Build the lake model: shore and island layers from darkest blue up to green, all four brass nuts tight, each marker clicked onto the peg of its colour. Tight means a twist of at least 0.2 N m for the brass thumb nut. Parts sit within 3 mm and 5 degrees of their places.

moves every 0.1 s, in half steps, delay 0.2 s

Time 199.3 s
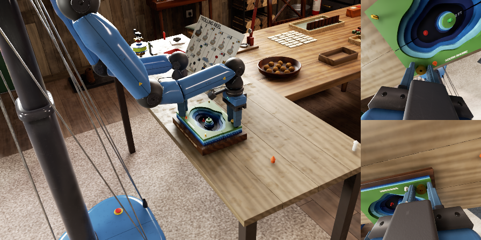C533 R537691531500600500558500419033e463635501 L487691556500600500498500400033e410638576

R498500499500392500500 L500500500498392499500
R500500500500392500500 L500500500500392500500
R500498500500390500500 L500498500500390500500
R500498500500390500500 L500498500500390500500
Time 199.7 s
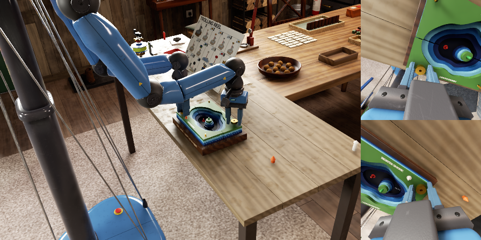C533 R537691531500600500599500489033e463635501 L487691556500600500573500432033e410638576

R500500500501392498500 L500500500500392500500
R500500500501392498500 L500500500500392500500
R500500500498392499500 L498500499500390500500
R500498500498390499500 L498500499500390500500
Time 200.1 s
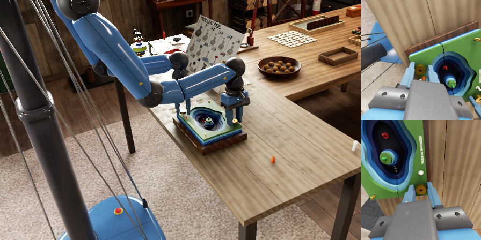C533 R537691531500600501575500566033e463635501 L487691556500600500600500508033e410638576

R499498502500390500500 L500500500500392500500
R498500499500398500500 L500498500501400498500
R500500500500438500500 L500498500501438498500
R500500500500480500500 L500500500500478500500
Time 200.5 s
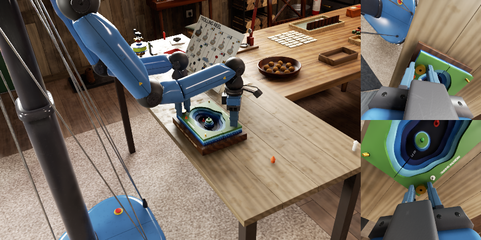C533 R537691531500600500501500600033e463635501 L487691556500600500561500579033e410638576

hold
R500500500500500500467 L500500500500500500467
hold
hold
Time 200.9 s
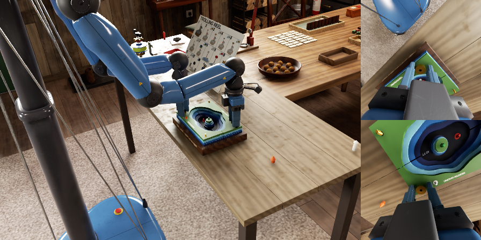C533 R537691531500600500483500599033e463635501 L487691556500600500545500589033e410638576

hold
hold
hold
hold
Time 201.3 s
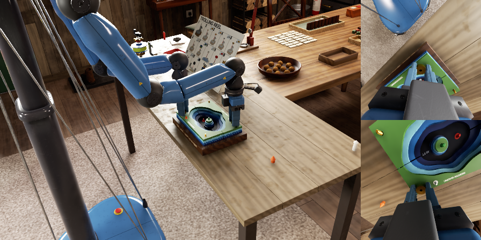C533 R537691531500600500483500599024e463635501 L487691556500600500545500589023e410638576

hold
R498498499500546500500 L499498502500548500500
R498498499500594500500 L499498502500594500500
R500500500500608500500 L499498502500608500500
R500500500500608500500 L499498502500608500500
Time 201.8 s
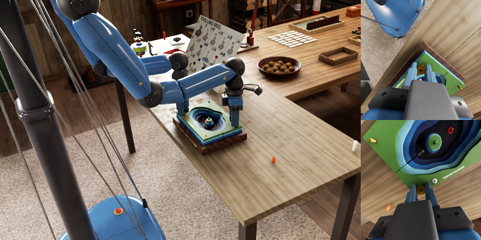C533 R537691531500600500518500598023e463635501 L487691556500600500573500568023e410638576

R500500500500608500500 L501498503500610500500
R500500500500610500500 L501498503500610500500
R500500500500610500500 L501498503500610500500
R500500500500610500500 L502498501500610500500
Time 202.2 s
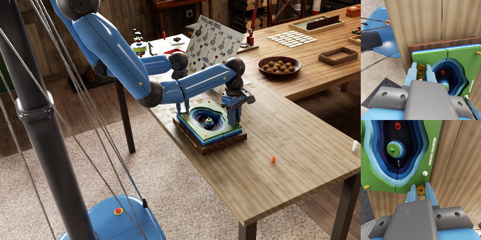C533 R537691531500600500585500553023e463635501 L487691556500600500600500492023e410638576

R500500500500610500500 L502498501500610500500
R500500500500608500500 L502498501500610500500
R500500500500608500500 L502498501500610500500
R500500500500608500500 L502500501500610500500
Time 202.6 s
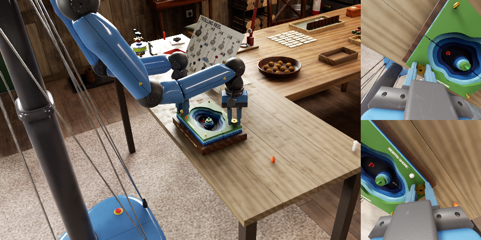C533 R537691531500600500596500472023e463635501 L487691556500600500561500421023e410638576

R500500500500610500500 L502500501500610500500
R500500500500610500500 L502500501500610500500
R500500500500608500500 L503500499500610500500
R500500500500608500500 L503500499500610500500
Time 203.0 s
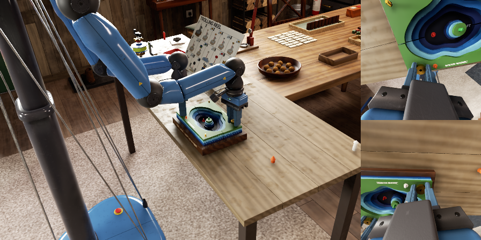C533 R537691531500600500544500410023e463635501 L487691556500600500482500402023e410638576

R500500500500610500500 L503500499500610500500
R500500500500610500500 L503500499500610500500
R500500500500608500500 L503500499500610500500
R500500500500608500500 L503500499500610500500
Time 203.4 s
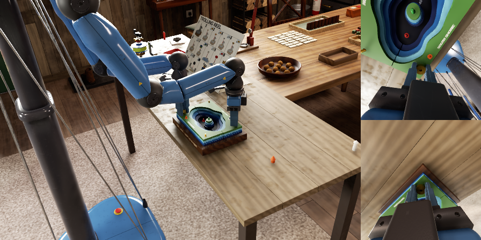C533 R537691531500600500463500407023e463635501 L487691556500600500415500447023e410638576

R500500500500610500500 L501500498500610500500
R500500500500610500500 L501500498500610500500
R500500500500610500500 L501500498500610500500
R500500500500608500500 L501500498500610500500
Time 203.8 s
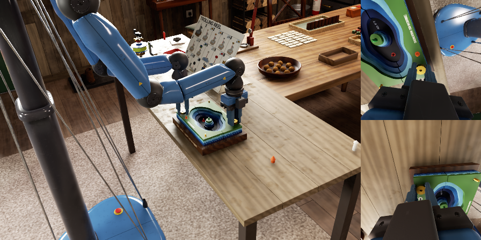C533 R537691531500600500406500466023e463635501 L487691556500600500404500528023e410638576

R500500500500608500500 L501500498500610500500
R500500500500610500500 L500500500500608500500
R500500500500610500500 L500500500500608500500
R500500500500602500514 L500500500500602500515
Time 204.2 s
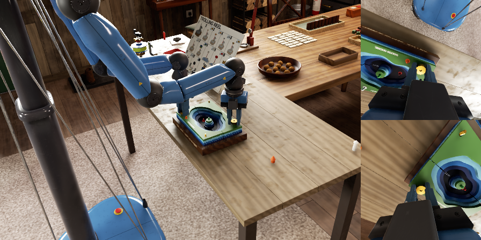C533 R537691531500600500412500547023e463635501 L487691556500600500457500590023e410638576

R500500500500562500510 L500500500500564500510
R500500500500522500500
hold
hold
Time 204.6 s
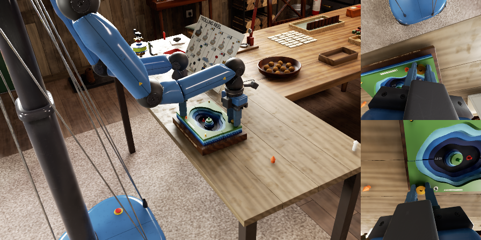C533 R537691531500600500444500583029e463635501 L487691556500600500505500600027e410638576

hold
R498498499500492500500 L498498499500492500500
R498498499500452500500 L498498499500454500500
R500500500500412500500 L500500500500414500500
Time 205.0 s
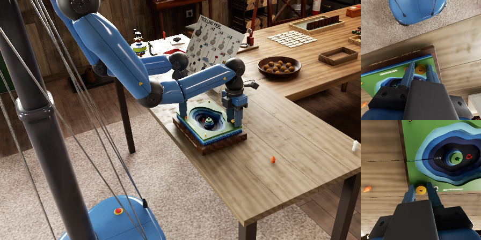C533 R537691531500600500442500582033e463635501 L487691556500600500502500600033e410638576

R500500500500394500500 L500500500500394500500
R500500500500392500500 L500500500500390500500
R500500500500392500500 L500500500500392500500
R500500500500390500500 L500500500500392500500
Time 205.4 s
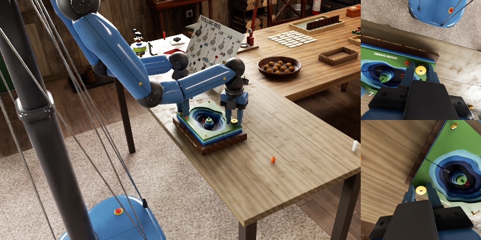C533 R537691531500600500402500521033e463635501 L487691556500600500434500575033e410638576

R499498502500390500500 L500498500500390500500
R499498502500392500500 L500498500500390500500
R500500500500392500500 L500500500500392500500
R500500500500390500500 L500500500500392500500
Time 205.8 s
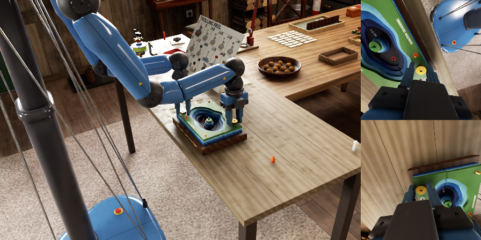C533 R537691531500600500419500441033e463635501 L487691556500600500400500501033e410638576

R498500499500390500500 L500500500500390500500
R498498499500392500500 L498498499500390500500
R500498500500392500500 L497500501500392500500
R500500500500390500500 L499500502500392500500
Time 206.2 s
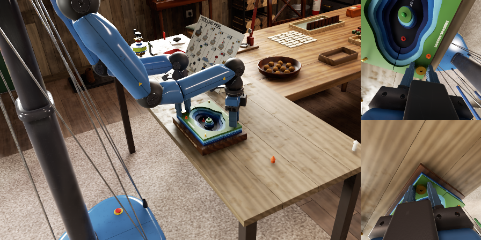C533 R537691531500600500489500401033e462635501 L487691556500600500432500427033e410638576

R500500500500390500500 L500500500500392500500
R500500500500392500500 L500498500500390500500
R500500500500392500500 L500498500500390500500
R500498500500390500500 L500500500500392500500
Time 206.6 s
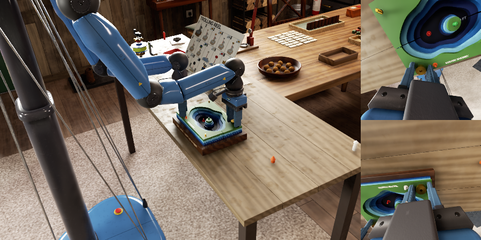C533 R537691531500600501574500433033e463635501 L487691556500600500519500402033e410638576

R500498500498390499500 L500500500500392500500
R500500500498392499500 L500500500500390500500
R500500500500392500500 L500500500500390500500
R500498500500390500500 L500498500500392500500
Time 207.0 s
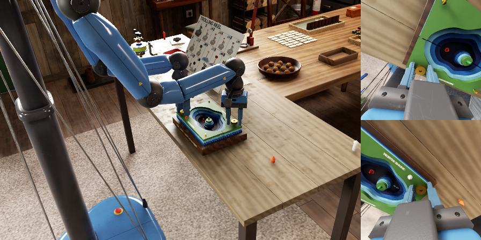C533 R537691531500600500600500499033e463635501 L487691556500600500580500440033e410638576

R498500499500390500500 L500498500500392500500
R498500499500392500500 L500500500501390498500
R500500500500392500500 L498500499501390498500
R500498500500390500500 L498500499498392499500
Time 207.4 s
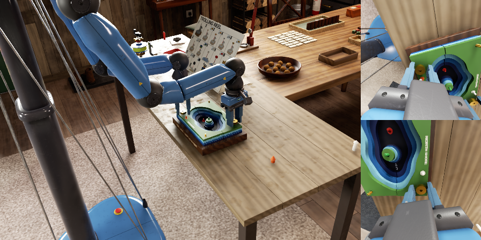C533 R537691531500600500559500581033e463635501 L487691556500600501596500529033e410638576

R499498502500390500500 L500500500498392499500
R499500502500400500500 L500500500500398500500
R500500500500438500500 L500498500500438500500
L500498500500480500500
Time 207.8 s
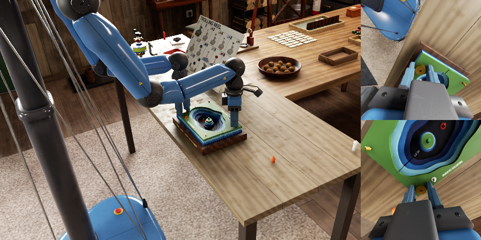C533 R537691531500600500492500600033e463635501 L487691556500600500553500585033e410638576

hold
R500500500501500498467 L500500500500500500467
hold
hold
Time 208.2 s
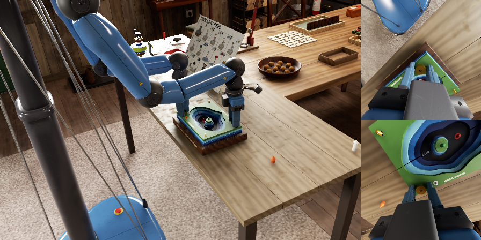C533 R537691531500600500483500599033e463635501 L487691556500600500545500589033e410638576

hold
hold
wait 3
R500498500500546500500 L499500502500546500500
R500498500500594500500 L499500502500592500500
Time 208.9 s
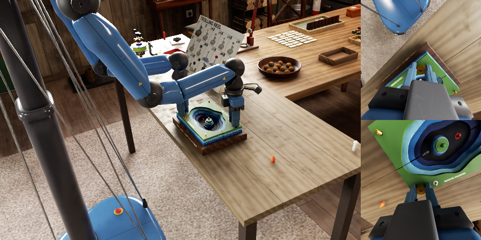C533 R537691531500600500483500599025e462635501 L487691556500600500545500589025e410638576

R500498500502608501500 L499500502500608500500
R500498500502608501500 L499500502500610500500
R500498500500610500500 L501500503500610500500
R500498500500610500500 L501498503501610498500
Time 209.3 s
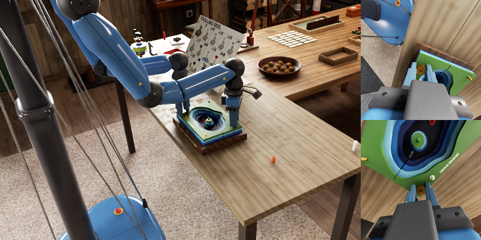C533 R537691531500600500556500583025e463635501 L487691556500600500594500533025e410638576

R500498500500608500500 L501498503501610498500
R500500500500608500500 L502498501500610500500
R500500500500610500500 L502498501500610500500
R500500500500610500500 L502498501501610498500
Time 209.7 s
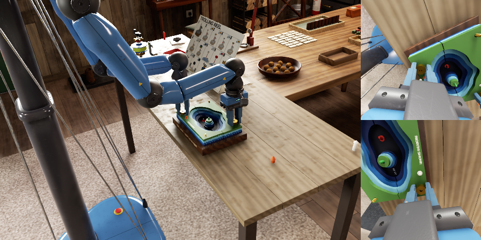C533 R537691531500600500597500524025e463635501 L487691556500600500592500462025e410638576

R500500500500608500500 L502498501501610498500
R500500500500608500500 L502498501500610500500
R500500500500610500500 L502498501500610500500
R500500500502610501500 L502498501500612500500
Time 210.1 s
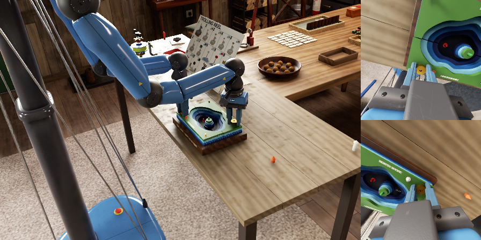C533 R537691531500600500577500436025e463635501 L487691556500600500524500403025e410638576

R500500500502608501500 L503498499501612498500
R500500500500608500500 L503498499501610498500
R500500500500610500500 L503498499500608500500
R500500500500610500500 L503498499500608500500
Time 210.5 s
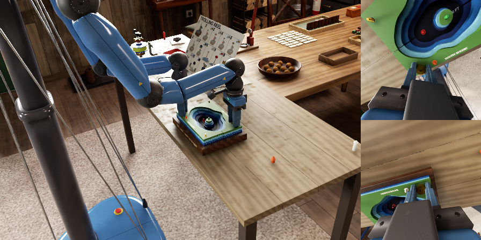C533 R537691531500600500514500401025e463635501 L487691556500600500452500412025e410638576

R500500500500610500500 L503498499500610500500
R500500500500608500500 L503498499500610500500
R500500500500608500500 L501498498500610500500
R500500500500610500500 L501498498500610500500
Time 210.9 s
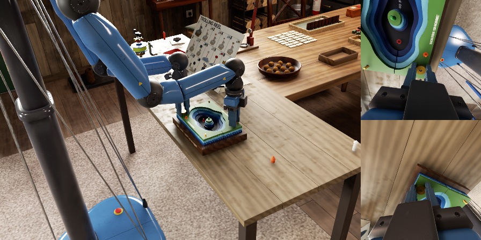C533 R537691531500600500428500430025e463635501 L487691556500600500401500487025e410638576

R500500500500610500500 L501498498500608500500
R500500500500610500500 L501498498500608500500
R500500500500608500500 L501498498500610500500
R500500500500608500500 L500498500500610500500
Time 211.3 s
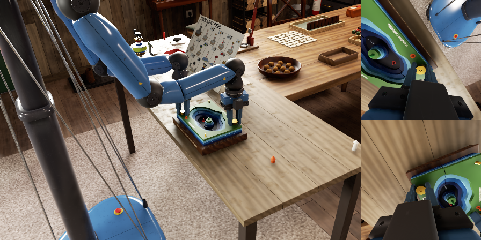C533 R537691531500600500400500507025e463635501 L487691556500600500424500565025e410638576

R500500500500610500500 L500498500500610500500
R500500500500602500515 L500498500500602500514
R500500500500562500508 L500498500500562500508
R500500500500522500500 L500498500500520500500
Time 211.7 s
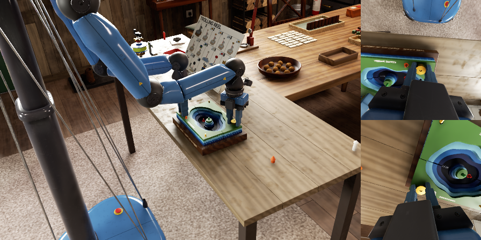C533 R537691531500600500430500571025e463635501 L487691556500600500486500599025e410638576

hold
L498500499500500500500
hold
R498498499500492500500 L499500502500492500500
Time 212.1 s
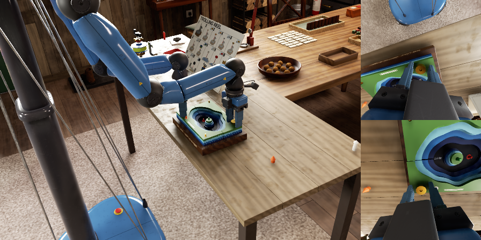C533 R537691531500600500444500583033e463635501 L487691556500600500504500600033e410638576

R498498499500456500500 L499498502500456500500
R500500500500418500500 L500498500500418500500
R500500500500402500500 L500500500500402500500
R500500500500398500500 L500500500500398500500
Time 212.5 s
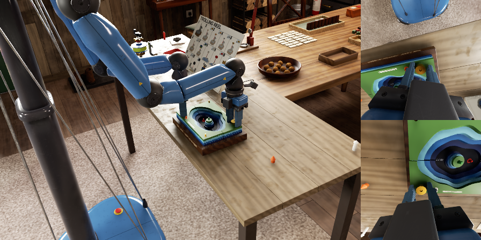C533 R537691531500600500420500560033e463635501 L487691556500600500472500596033e410638576

R499500502500398500500 L500500500500396500500
R499498502500398500500 L500500500500398500500
R500498500500398500500 L500500500500398500500
R500500500502398501500 L498498499500398500500
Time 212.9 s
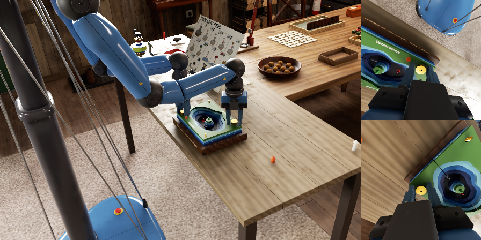C533 R537691531500600500400500497033e463635501 L487691556500600500417500556033e410638576

R500500500502398501500 L498498499500398500500
R500498500500398500500 L500500500500398500500
R498498499500398500500 L500500500500398500500
R498500499500398500500 L500500500500398500500
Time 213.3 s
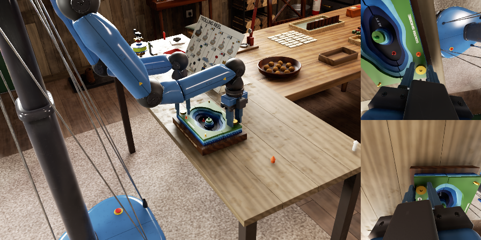C533 R537691531500600500432500427033e463635501 L487691556500600500402500482033e410638576

R500500500500398500500 L500500500500398500500
R500500500500398500500 L500498500498398499500
R500500500500398500500 L500498500498398499500
R500500500500398500500 L500500500500396500500
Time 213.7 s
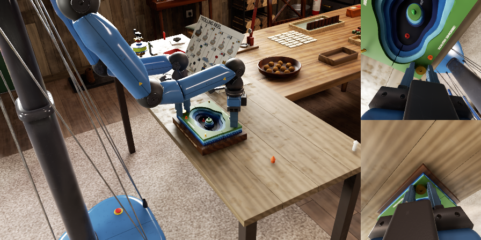C533 R537691531500600500503500400033e463635501 L487691556500600500443500418033e410638576

R500498500500398500500 L500500500500398500500
R500498500500398500500 L498500499500398500500
R500500500500398500500 L498500499500398500500
R500500500500398500500 L500500500500398500500
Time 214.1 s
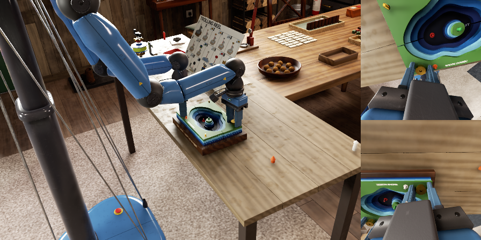C533 R537691531500600500573500432033e463635501 L487691556500600500518500402033e410638576

R500498500500398500500 L500498500500398500500
R498498499500398500500 L499498502500398500500
R498500499500398500500 L500500500498396499500
R500500500500404500500 L500500500498404499500
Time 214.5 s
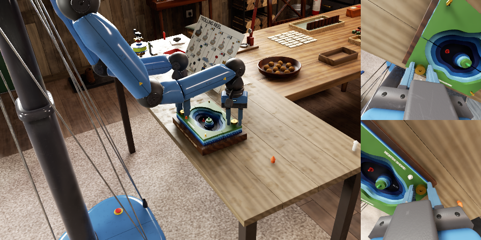C533 R537691531500600500600500503033e463635501 L487691556500600501583500443033e410638576

R500500500500440500500 L500498500500442500500
L500500500500480500500
L500500500
R499498502501500498467 L497500501500500500467
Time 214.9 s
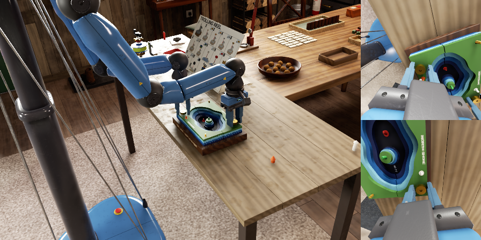C533 R537691531500600500583500556033e463635501 L487691556500600500600500496033e410638576

hold
R500500500
hold
hold
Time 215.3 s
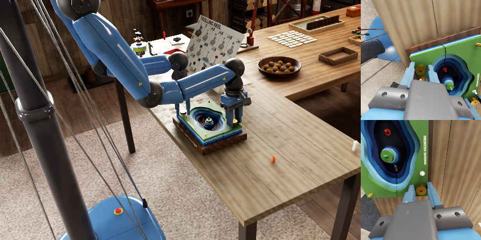C533 R537691531500600500583499556026e462635501 L487691556500600500600500496030e410638576

hold
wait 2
R500500500499544502500 L500500500500544500500
R500500500499586502500 L500500500500586500500
R500500500500600500500 L500500500500600500500
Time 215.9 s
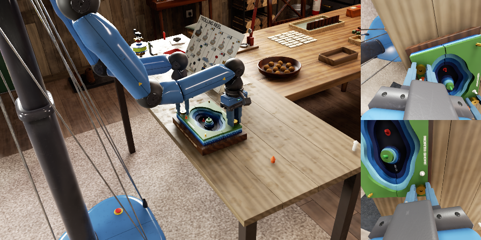C533 R537691531500600500585500552025e463635501 L487691556500600500600500492025e410638576

R500500500500600500500 L500498500500600500500
R498500499500600500500 L500498500500600500500
R498500499500600500500 L500498500500602500500
R498500499500600500500 L500498500500602500500
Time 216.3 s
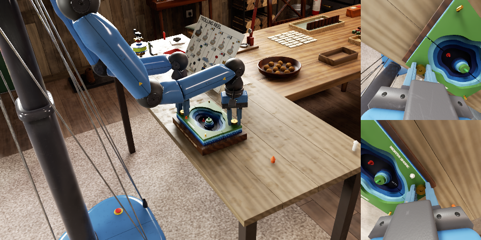C533 R537691531500600500598500479025e463635501 L487691556500600500567500425025e410638576

R498500499500600500500 L500498500500600500500
R498498499500600500500 L500498500501600498500
R498498499500602500500 L500498500501602498500
R498498499500602500500 L500498500500602500500
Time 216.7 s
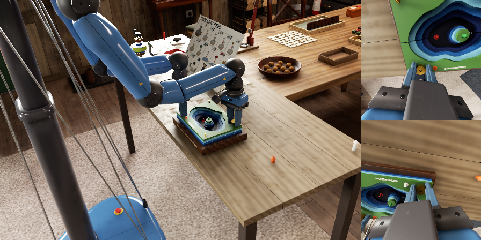C533 R537691531500600500548500412025e463635501 L487691556500600500486500401025e410638576

R498498499500600500500 L500498500502602501500
R498498499500602500500 L499498502501602498500
R500498500500602500500 L499500502501600498500
R500500500500600500500 L499500502500602500500
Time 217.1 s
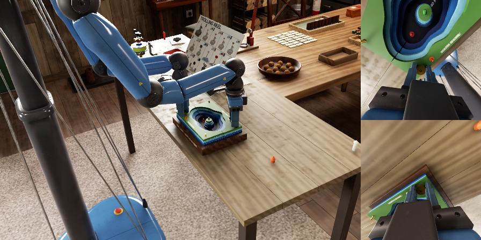C533 R537691531500600500482500402024e463635501 L487691556500600500427500432023e410638576

R500500500500594500500 L501498503502596501500
R500500500500560500500 L502500501501562498500
hold
R500500500500506500500
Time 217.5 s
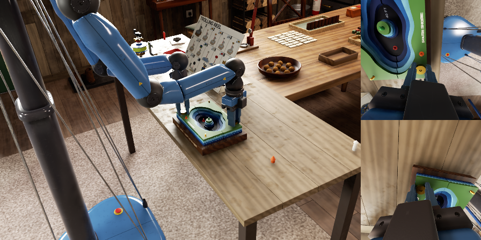C533 R537691531500600500422500438024e463635501 L487691556500600500400500497025e410638576

L501500498500502500500
hold
hold
R500500500500546500500 L501500498500544500500
R500500500500590500500 L501500498500588500500
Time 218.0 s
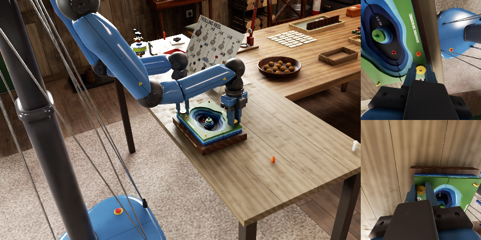C533 R537691531500600500421500439024e463635501 L487691556500600500400500499025e410638576

R500500500500602500500 L500500500500602500500
R500498500500596500500 L502498501500596500500
R500498500500560500500 L502498501500560500500
R498500499500522500500 L501500498501522498500
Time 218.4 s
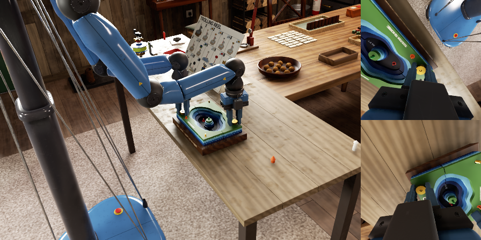C533 R537691531500600500400500496024e463635501 L487691556500600500417500556025e410638576

hold
hold
hold
R498500499500502500515 L498500499498502499515
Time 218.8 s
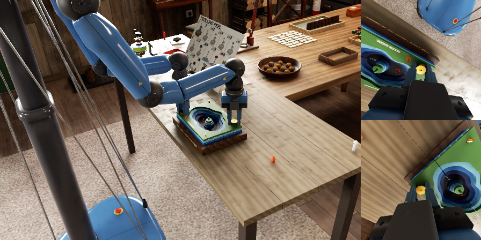C533 R537691531500600500401500513024e463635501 L487691556500600501428500570025e410638576

R498500499500502500509 L498500499498502499509
hold
hold
hold
L500498500
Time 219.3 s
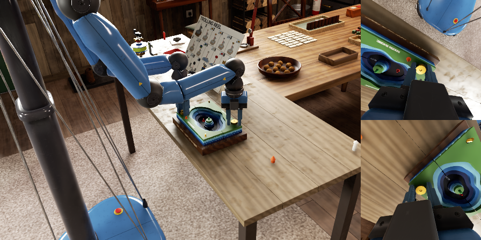C533 R537691531500600500401500514033e462635501 L487691556501600500429500570035e410638576

R502488501 L500488500
R502472501 L500472500
R500460500 L500462500
R498460499 L500460500
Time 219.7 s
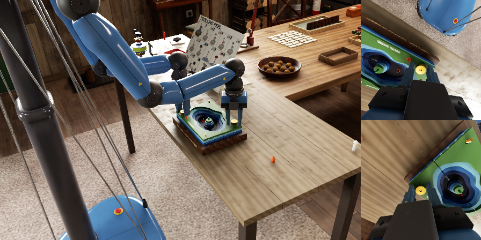C533 R537689531500600500401500514033e463635501 L487688556501600500429501571034e410638576

R498470499 L500470500
hold
L500498500
R502500501
